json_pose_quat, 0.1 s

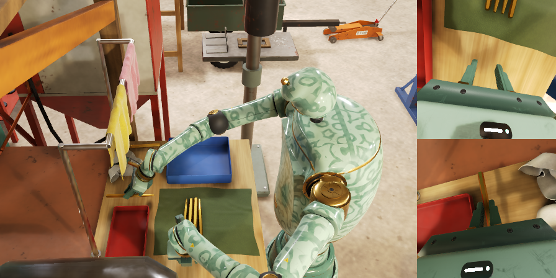R 700 -50 53, 57 0 -82, 1 -100 0, 13. L 463 248 79, -1 -26 -97, -100 0 1, 40. Base. Camera 403 972 1235, -1 -75 -66, -100 1 0
{"right": {"position": [0.700, -0.050, 0.053], "rotation": [0.001, 0.954, 0.005, 0.299], "gripper": 0.013}, "left": {"position": [0.463, 0.248, 0.079], "rotation": [0.097, 0.703, -0.699, 0.089], "gripper": 0.040}, "base": [0.000, 0.000, 0.000]}

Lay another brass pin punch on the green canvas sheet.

{"right": {"position": [0.692, -0.049, 0.060], "rotation": [-0.007, 0.954, 0.030, 0.298], "gripper": 0.006}}
